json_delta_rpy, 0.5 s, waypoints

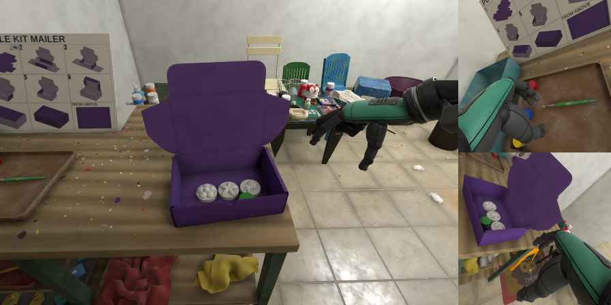R 534 -241 928, 8 12 -99, 67 73 14, 88, tips 15 -5 124, 24 98 126, 6 98 125, -10 40 66, -22 39 60. L 545 549 889, 0 -1 -100, -88 -47 0, 44, tips 15 -17 124, 24 -76 125, 7 -77 126, -10 -40 66, -21 -39 60. Base. Head -2 26. Camera 199 -3 1205, 77 -3 -64, -3 -100 1

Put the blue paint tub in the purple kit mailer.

{"right": {"position": {"x": 0.7, "y": 0.0, "z": -1.0}, "rotation": {"roll": -0.1, "pitch": 0.0, "yaw": 0.8}, "thumb": {"thumb_x": 0.0, "thumb_y": 0.4, "thumb_z": 0.3}, "index": {"index_x": -0.1, "index_y": -0.3, "index_z": 0.0}, "middle": {"middle_x": 0.0, "middle_y": -0.3, "middle_z": 0.0}, "ring": {"ring_x": 0.3, "ring_y": 0.0, "ring_z": -1.4}, "little": {"little_x": 0.8, "little_y": 0.0, "little_z": -1.3}}, "left": {"position": {"x": 8.2, "y": 79.8, "z": -18.0}, "rotation": {"roll": 0.5, "pitch": -0.1, "yaw": 14.3}, "thumb": {"thumb_x": 0.1, "thumb_y": 0.2, "thumb_z": 0.0}, "little": {"little_x": 0.2, "little_y": 0.1, "little_z": 0.1}}, "base": {"forward": -0.3, "left": 0.0, "turn_left": 0.0}}
